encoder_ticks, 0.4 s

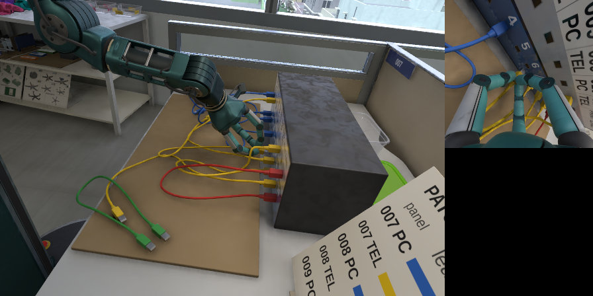R joints 44 8 74 38 -65 33, 467 -290 58, 53 -50 -69, -34 -87 37, 5, tips 0 -15 151, 2 1 148, -13 8 151. Torso joints 762. Base. Camera 35 -687 442, 52 64 -57, 81 -59 7
2554,2140,2890,2484,1307,2421,5,0,-15,151,2,1,148,-13,8,151,762,0,0,2048

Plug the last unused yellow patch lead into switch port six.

2560,2132,2873,2514,1356,2353,0,0,-9,148,1,0,147,-5,3,147,762,0,0,2048
